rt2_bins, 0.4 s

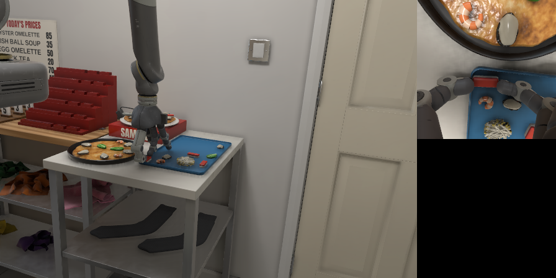R 481 -127 17, 0 0 -100, 99 15 0, 33, tips 0 -31 158, 30 123 159, 0 26 160, -30 120 161. Base. Camera -378 -673 379, 90 35 -27, 38 -92 6

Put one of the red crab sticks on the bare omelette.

0 128 128 128 128 128 128 225 128 130 128 128 123 132 128 127 128 128 127 130 128 128 128
